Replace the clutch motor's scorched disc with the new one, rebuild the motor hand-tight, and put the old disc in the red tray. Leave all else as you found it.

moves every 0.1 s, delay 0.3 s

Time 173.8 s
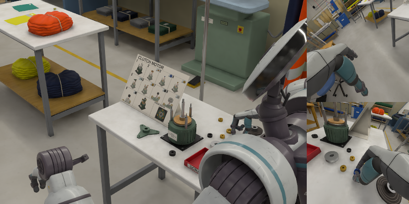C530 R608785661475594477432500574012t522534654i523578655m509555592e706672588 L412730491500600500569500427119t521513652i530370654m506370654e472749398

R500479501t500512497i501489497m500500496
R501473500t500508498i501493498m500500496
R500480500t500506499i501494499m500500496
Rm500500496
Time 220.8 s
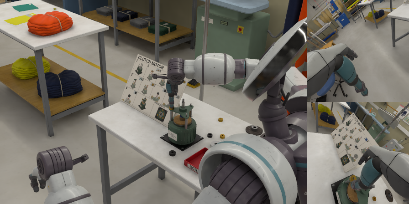C530 R523738669500600500509500600048t521511653i521605655m509554592e634675617 L412730491500600500569499427119t521513652i530370654m506370654e472749398

hold
hold
hold
hold
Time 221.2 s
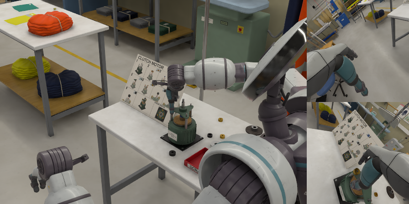C530 R523743666500600500510500600048t521511653i521605655m509554592e634677617 L412730492500600500569499427119t521513652i530370654m506370654e472749398

R500500501
R501500501
hold
hold
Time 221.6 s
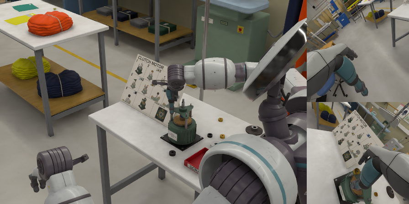C530 R523743666500600500510500600048t521511653i521605655m509554592e634677617 L412730491500600500569500427119t521513652i530370654m506370654e472749398

hold
hold
R500488500t500502497i500497496
R501475501t501507490i501493490
R507463505500497500500t502510483i502491485
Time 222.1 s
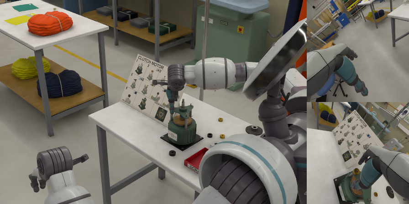C530 R523743666500600500510500600048t521511653i521605655m509554592e634677617 L412730491500600500569500427119t521513652i530370654m506370654e472749398

R518465510500494500500t502509483i502491485e522482500
R534476522500488500500t501508489i502491490e541485497
R549492531499483500500t500507496i501497496e554491493
R557501535499481500500t500504499i500497499
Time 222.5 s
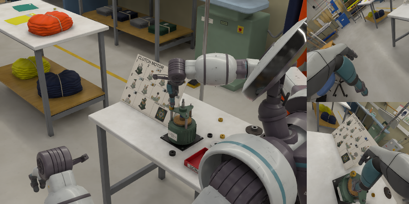C530 R524734667500600500508500600036t523519644i523597645m509554592e636674617 L411730492500600500569500427119t521513652i530370654m506370654e472749398

R558501536499480501500t500501500i500498500
R557501535499480501500
R556501535500480501500i500500501e545496485
R556506534500479501500t500503499i500498499e541496484
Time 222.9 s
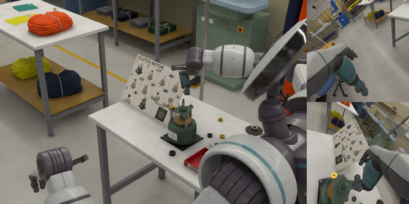C530 R542728678501600500487500599023t524528633i525589635m509554592e655670614 L412730492500600500569500427119t521513652i530370654m506370654e472749398

R555512534500478501500t500501500i500499500e533499486
R551521532499477501500t500501500e524503489
R545527529499477501500
R537533524500477501500
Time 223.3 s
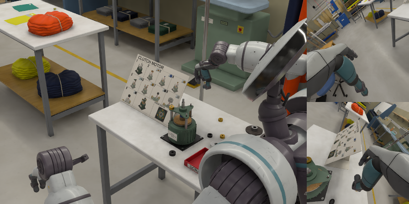C530 R565728692501600500458500591022t524528633i525588635m509554592e675669608 L412730491500600500569500427119t521513652i530370654m506370654e472749398

R531538520500477501500
R526547516500477500500
R520555513500476500500
R514562509500476500500
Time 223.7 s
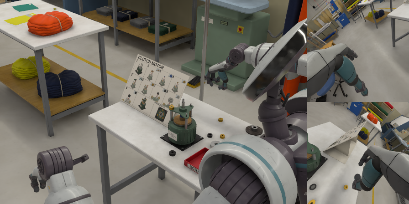C530 R584739704500600500431500572021t524529633i525587635m509554592e681671605 L412730492500600500569500427119t521513652i530370654m506370654e472749398

R508565506500477500500e464533508
R504560503500480500500e461533506
R501548501501484500500e464529505
R500535499501489500500e472521503
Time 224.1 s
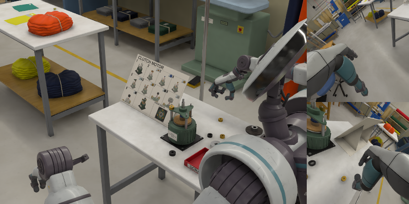C530 R594761710500600500411500545021t524529633i525587635m509554592e674682607 L412730491500600500569500427119t521513652i530370654m506370654e472749398

R500516499
R500503500
hold
hold
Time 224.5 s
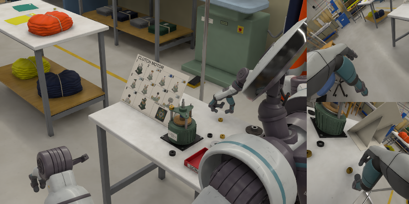C530 R595782711500600500403500522021t524529633i525587635m509554592e659694610 L412730492500600500569499427119t521513652i530370654m506370654e472749398

hold
R498508490
R496516481
R497520483
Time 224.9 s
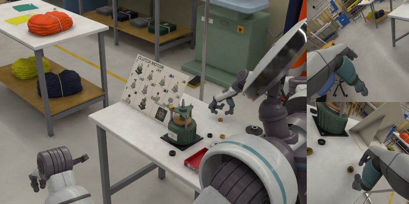C530 R595783711500600500402500522021t524529633i525587635m509554592e658694610 L412730491500600500569500427119t521513652i530370654m506370654e472749398

R499516492
R499511497
R499505500
Ri500501501
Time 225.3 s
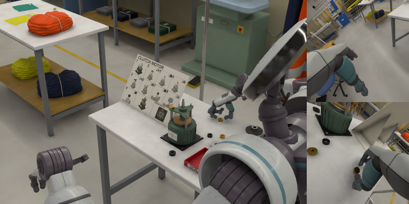C530 R594788705501600501402500522021t524529633i525587635m509554592e663695608 L412730491500600500569500427119t521513652i530370654m506370654e472749398

Ri499502501
hold
Ri499503502
hold
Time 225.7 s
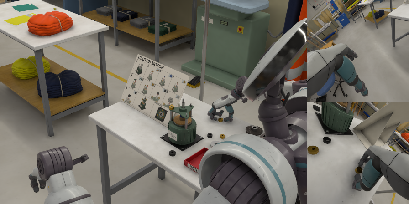C530 R593791705500600501402500522020t524529633i525585634m509554592e662697608 L412730491500600500569500427119t521513652i530370654m506370654e472749398

Ri499503502
R500501500
R500493501i499504502
R501485504
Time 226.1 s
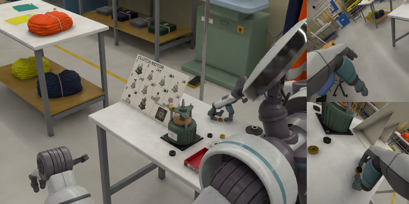C530 R593791705500600500402500522020t524529633i525586634m509554592e662697608 L412730491500600500569500427119t521513652i530370654m506370654e472749398

R503481512i500501500
R504484518i500498499
R502491514
hold
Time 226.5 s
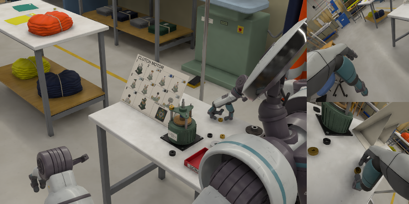C530 R594788706500600500402500522022t524529633i525589636m509554592e663695608 L412730492500600500569500427119t521513652i530370654m506370654e472749398

hold
R500499500
R500500499
R498508490
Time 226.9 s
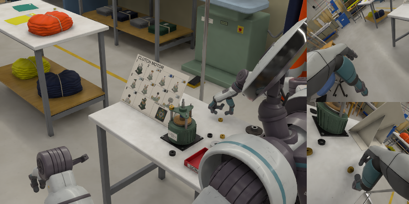C530 R595784711500600500402500522021t524529633i525588635m509554592e658695609 L411730492500600500569499427119t521513652i530370654m506370654e472749398

R497516482
R498519484
R499517492e501504499
R499511497
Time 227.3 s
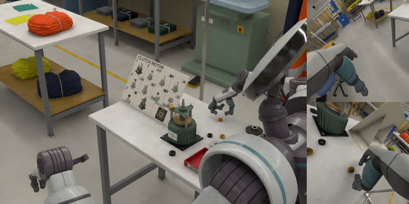C530 R594784709500600500402500522021t524529633i525588635m509554592e660695609 L412730492500600500569500427119t521513652i530370654m506370654e472749398

hold
hold
Ri500501501
hold
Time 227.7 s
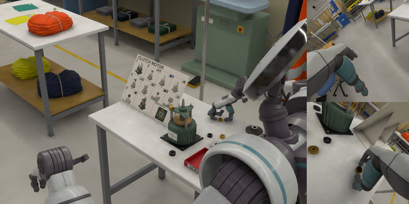C530 R593790705500600501402500522021t524529633i525587634m509554592e662696608 L412730491500600500569500427119t521513652i530370654m506370654e472749398

hold
R501493501
R501484504
R502480513
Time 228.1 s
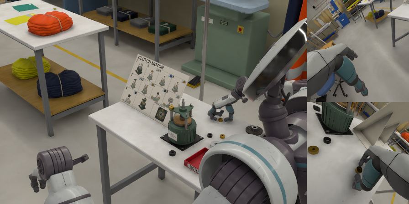C530 R594790705500600501402500522021t524529633i525587634m509554592e662696608 L412730491500600500569500427119t521513652i530370654m506370654e472749398

R504484519
R503492514
R501498506
hold
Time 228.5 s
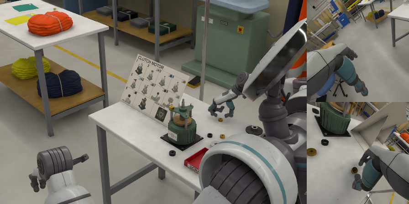C530 R594784708500600501402500522021t524529633i525587635m509554592e662695608 L412730491500600500569500427119t521513652i530370654m506370654e472749398

hold
hold
hold
hold
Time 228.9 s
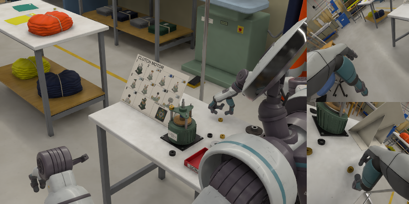C530 R595783711500600500402500522021t524529633i525587635m509554592e658695609 L412730492500600500569500427119t521513652i530370654m506370654e472749398

R498508490
R496516481
R497520483
R499517492
R499511498
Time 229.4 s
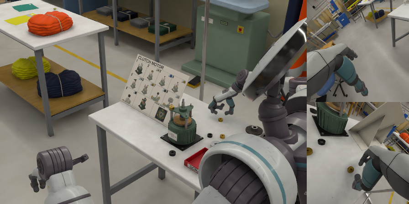C530 R594784709500600500402500522021t524529633i525587635m509554592e659695609 L411730492500600500569500427119t521513652i530370654m506370654e472749398

hold
hold
hold
hold
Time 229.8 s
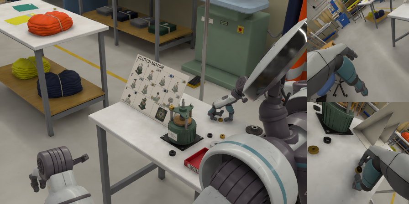C530 R594791705500600501402500522021t524529633i525586634m509554592e662697607 L412730491500600500569500427119t521513652i530370654m506370654e472749398

hold
R501493501i499502502
R501484503e503489503
R503480513e493490506
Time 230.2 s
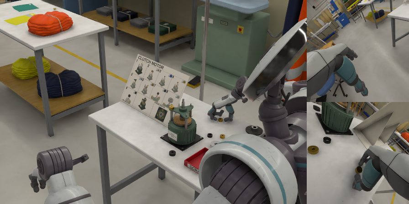C530 R594791705500600500402500522020t524529633i525586634m509554592e662697607 L412730491500600500569500427119t521513652i530370654m506370654e472749398

R504484519i500499499
R502492514
R500496506
hold
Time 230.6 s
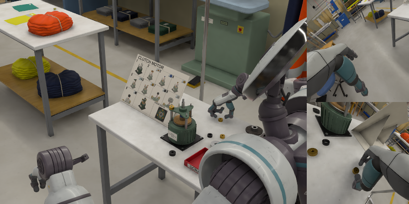C530 R594785707500600501402500522021t524529633i525588636m509554592e662694608 L412730492500600500569500427119t521513652i530370654m506370654e472749398

hold
hold
hold
R498509490
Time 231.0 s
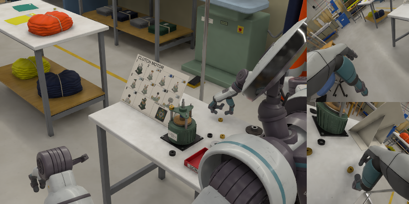C530 R595783711500600500402500522021t524529633i525587635m509554592e658694610 L411730492500600500569499427119t521513652i530370654m506370654e472749398

R496516481
R498520483
R499517493
R499512498
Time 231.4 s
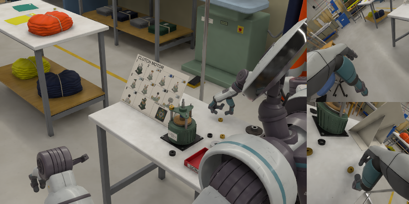C530 R594784709500600500402500522021t524529633i525587635m509554592e660695609 L411730492500600500569500427119t521513652i530370654m506370654e472749398

hold
hold
hold
R501493501i499502502
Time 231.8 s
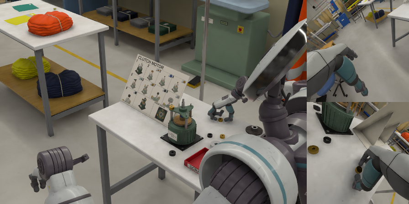C530 R594791705500600501402500522020t524529633i525586634m509554592e662697608 L412730491500600500569500427119t521513652i530370654m506370654e472749398

R501484503
R502480512i500501501
R504484519
R502490515i500499499
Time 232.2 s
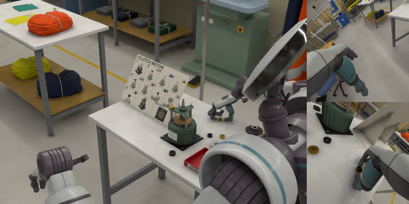C530 R594790705500600500402500522021t524529633i525587635m509554592e663697608 L412730491500600500569500427119t521513652i530370654m506370654e472749398

hold
hold
hold
hold
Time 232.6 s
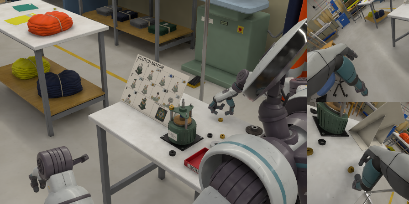C530 R595783711500600500402500522021t524529633i525587636m509554592e658695609 L412730491500600500569500427119t521513652i530370654m506370654e472749398

hold
hold
R498508490e509498499
R496516482
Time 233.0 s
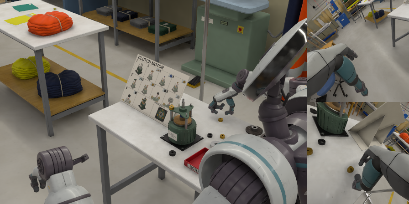C530 R595783711500600500402500522021t524529633i525587635m509554592e658695609 L412730491500600500569500427119t521513652i530370654m506370654e472749398

R497520484
R499518492
R499512497
hold
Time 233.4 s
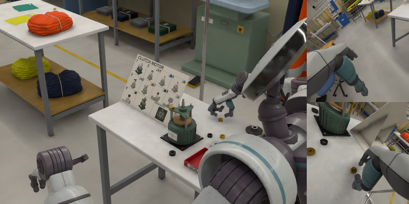C530 R594786707501600500402500522021t524529633i525587635m509554592e662695608 L412730492500600500569500427119t521513652i530370654m506370654e472749398

hold
Ri499502502
R501501500
R501493501
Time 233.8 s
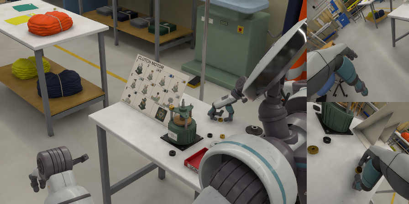C530 R593791705500600501402500522020t524529633i525586634m509554592e662697608 L412730492500600500569500427119t521513652i530370654m506370654e472749398

R501485504i499502502
R502481513i500501500
R504484519i500500499
R503491514
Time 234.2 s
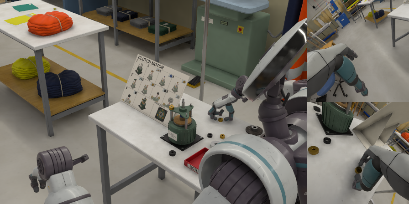C530 R594789705500600500402500522021t524529633i525587636m509554592e663696608 L412730492500600500569499427119t521513652i530370654m506370654e472749398

R501497506
hold
hold
hold
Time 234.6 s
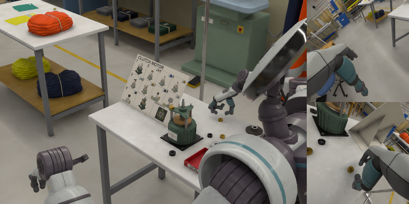C530 R595784711500600500402500522021t524529633i525588635m509554592e658695609 L411730492500600500569499427119t521513652i530370654m506370654e472749398

hold
hold
R498508490
R496516481
R497520483e512503496
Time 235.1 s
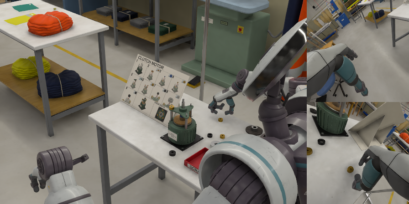C530 R595783711500600500402500522021t524529633i525588635m509554592e658695609 L412730491500600500569500427119t521513652i530370654m506370654e472749398

R499517491
R499511497
hold
hold
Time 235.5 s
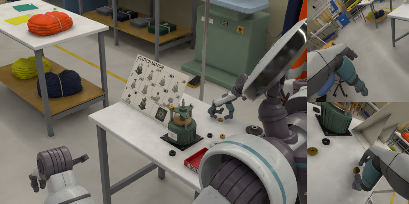C530 R594789706500600500402500522021t524529633i525588635m509554592e663696608 L412730491500600500569500427119t521513652i530370654m506370654e472749398

hold
hold
Rt500502500i500500502
Rt500505500i500496501
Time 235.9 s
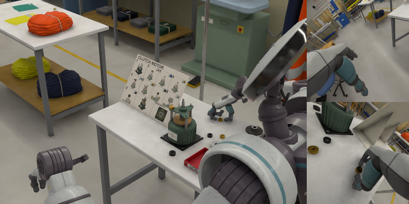C530 R593791705500600501402500522021t524529633i525586634m509554592e662697608 L412730491500600500569500427119t521513652i530370654m506370654e472749398

hold
Ri500496501
Rt500502500i500496501
R502503500i500496501
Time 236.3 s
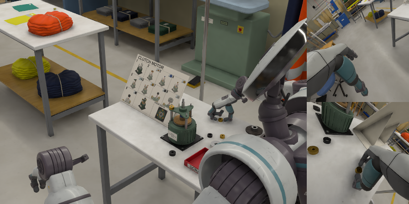C530 R593790705500600501402500522017t524532633i525584635m509554592e662697608 L412730491500600500569500427119t521513652i530370654m506370654e472749398

Rt500502500i500496501
Rt500503500i500496501
Rt500503500i500496501
Rt500499500i500499501
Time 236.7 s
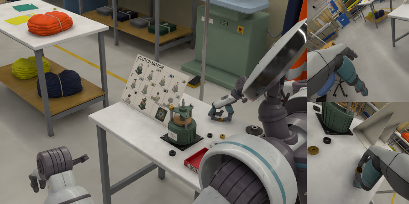C530 R593791705500600500402500522011t524535633i526580635m509554592e662697608 L412730491500600500569500427119t521513652i530370654m506370654e472749398

Rt500502498i500498499m500500499
Rt501506497i501494497m500500496
R501503500t501510496i501491496
R501497500m500500496
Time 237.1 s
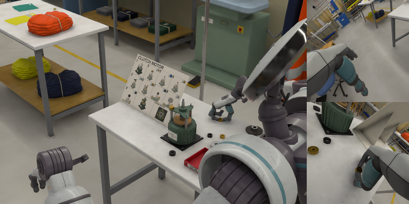C530 R593790705500600500402500522009t524536634i526577635m509554592e662697608 L412730491500600500569500427119t521513652i530370654m506370654e472749398

R501490500t501509497i502491497m500500496
R501480500t501509497m500500496
R500474500i502490496m500500496
R500480500m500500496
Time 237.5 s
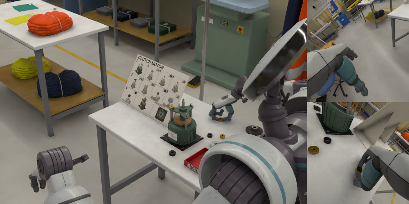C530 R594790705500600500402500522007t524538632i526576635m509555588e663697608 L412730492500600500569499427119t521513652i530370654m506370654e472749398

R500492500
Rm500500496
R500501501499500500500
hold
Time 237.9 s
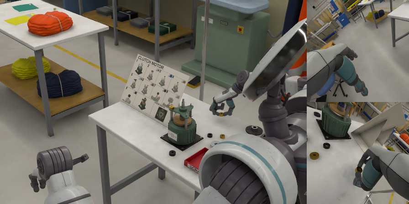C530 R594781705500600501402500522007t524538633i527576635m509555582e667692608 L412730491500600500569500427119t521513652i530370654m506370654e472749398

Rm500501499
hold
hold
R500489500500499500500
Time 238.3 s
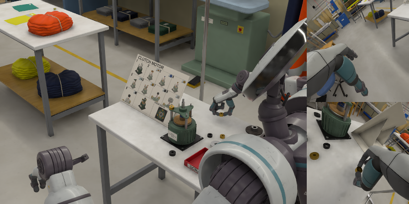C530 R594782705500600500402500522007t524538633i527576635m509555579e666693608 L412730492500600500569500427119t521513652i530370654m506370654e472749398

R500475500500498500500e507486501
R500459499500495500500e508480502
R499449497500492500500e507479502
R495442495500489500500e504479503
R491440492500487500500e502480503
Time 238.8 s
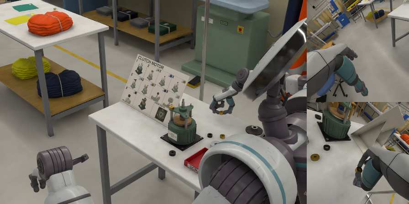C530 R593777705500600500402500520007t524538633i527576635m509556579e667690608 L412730492500600500569499427119t521513652i530370654m506370654e472749398

R486442486499485500500e500481503
R480445480499484500500
R473451473499484500500
R467458467499484500500
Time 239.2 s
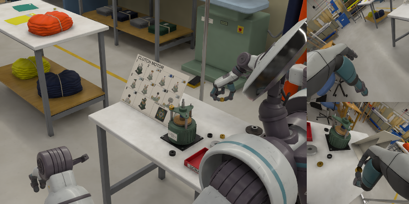C530 R592754703500600501400500506007t524538633i527576635m509556579e670681609 L412730491500600500569500427119t521513652i530370654m506370654e472749398

R462470462499485499500e493492503
R459480458499485500500e493493503
R456489456499486500500
R456497455499488500500
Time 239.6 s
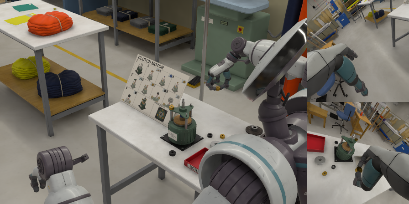C530 R581734692500600501401500483007t524538633i527576635m509556579e670675610 L412730492500600500569500427119t521513652i530370654m506370654e472749398

R455499455499488500500
R457500455499488500500e484502505
R456500455499488501500e481501506
R458502457499489501500e480503505
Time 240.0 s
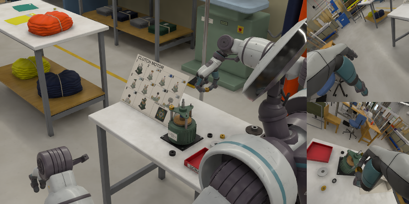C530 R563728674500600501407501464007t524538633i527576635m509556579e667674611 L412730491500600500569499427119t521513652i530370654m506370654e472749398

R464514463499491500500e480508504
R473527472499493500500
R486536485
R496533496
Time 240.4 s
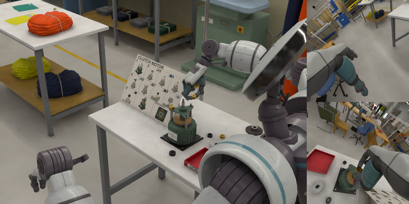C530 R545728655500600501414500449007t524538633i527576635m509556579e659675613 L412730492500600500569499427119t521513652i530370654m506370654e472749398

R501521500
hold
R500499500
hold
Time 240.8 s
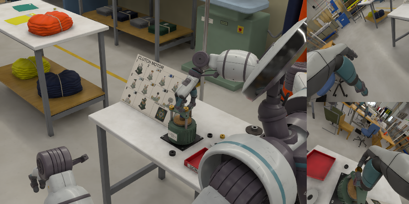C530 R538741648501600500418500443007t524538633i527576635m509556579e654681613 L411730492500600500569499427119t521513652i530370654m506370654e472749398

hold
R501503502
R502505503
R501507502
